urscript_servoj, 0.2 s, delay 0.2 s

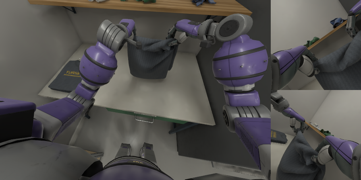R joints 49 28 -18 104 62 -67 -13, 538 -95 1169, 33 35 -88, 62 62 48, 3, tips 21 41 123, 19 61 126, 4 57 124, -12 52 120. L joints 41 16 -25 120 -2 -79 29, 541 95 1170, 56 -3 -83, -83 4 -56, 9, tips 13 -36 124, 23 -59 126, 5 -60 126, -13 -54 122. Torso joints 538. Base. Head 9 57. Camera 74 7 1419, 53 8 -84, 15 -99 0
servoj([0.8471, 0.4970, -0.3171, 1.8082, 1.0770, -1.1618, -0.2182]) # right
rq_move(248) # right
set_thumb([0.021, 0.041, 0.123]) # right
set_index([0.019, 0.061, 0.126]) # right
set_middle([0.004, 0.057, 0.124]) # right
set_ring([-0.012, 0.052, 0.120]) # right
servoj([0.7129, 0.2723, -0.4427, 2.0998, -0.0268, -1.3713, 0.5028]) # left
rq_move(231) # left
set_thumb([0.013, -0.036, 0.124]) # left
set_index([0.023, -0.059, 0.126]) # left
set_middle([0.005, -0.060, 0.126]) # left
set_ring([-0.013, -0.054, 0.122]) # left
set_torso([0.538])
set_base([0.000, 0.000, 0.0000])
set_head([0.1500, 1.0003])

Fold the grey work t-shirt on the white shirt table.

servoj([0.8466, 0.4975, -0.3166, 1.8098, 1.0776, -1.1622, -0.2179]) # right
rq_move(255) # right
set_thumb([0.019, 0.067, 0.111]) # right
set_index([0.020, 0.040, 0.117]) # right
set_middle([0.005, 0.051, 0.121]) # right
servoj([0.7126, 0.2721, -0.4429, 2.1014, -0.0285, -1.3730, 0.5034]) # left
rq_move(255) # left
set_thumb([0.017, -0.052, 0.119]) # left
set_index([0.020, -0.048, 0.122]) # left
set_middle([0.004, -0.054, 0.124]) # left
set_ring([-0.012, -0.051, 0.121]) # left
set_base([0.001, 0.002, -0.0017])
